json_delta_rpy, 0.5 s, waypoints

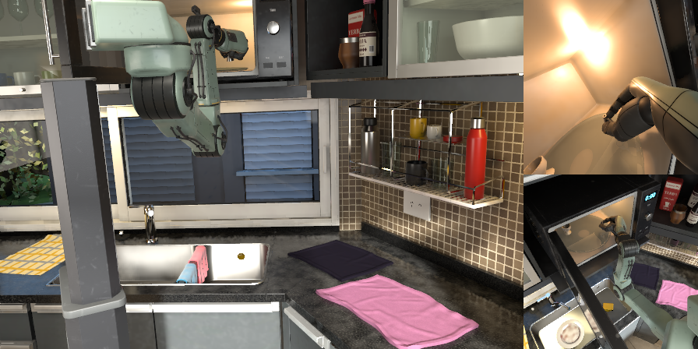R 454 511 1661, 20 88 -42, 98 -16 13, 1, tips 19 41 149, 21 71 150, 8 53 79, -13 49 71. Camera -159 -1018 1556, 42 89 -20, 90 -43 -4

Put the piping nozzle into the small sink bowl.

{"arm": {"position": {"x": -11.3, "y": -1.0, "z": 0.1}, "rotation": {"roll": 1.0, "pitch": -1.5, "yaw": 2.6}, "thumb": {"thumb_x": 0.9, "thumb_y": 5.3, "thumb_z": -1.4}, "index": {"index_x": 0.7, "index_y": -4.5, "index_z": -1.4}, "middle": {"middle_x": 0.0, "middle_y": 0.5, "middle_z": -1.1}, "ring": {"ring_x": 0.0, "ring_y": 0.0, "ring_z": -0.1}}}
